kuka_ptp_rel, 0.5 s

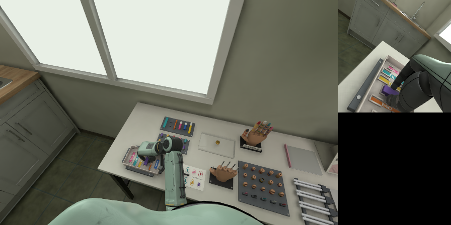R joints -44 1 106 39 -89 -61, 285 391 25, -5 8 -100, -35 93 9, 5, tips 19 39 148, 21 71 150, 8 54 76, -14 51 68. Torso joints 669. Base. Head 41 49. Camera 89 51 847, 50 44 -75, 66 -75 0

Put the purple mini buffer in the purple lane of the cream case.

PTP_REL {A1 -1.43, A2 0.42, A3 0.34, A4 -2.68, A5 -0.54, A6 1.22}
GRIP(7.2)
SET_thumb({thumb_x -1.1, thumb_y -9.3, thumb_z 2.3})
SET_index({index_x -1.2, index_y 8.7, index_z 2.2})
SET_ring({ring_x 0.0, ring_y -0.5, ring_z 0.2})
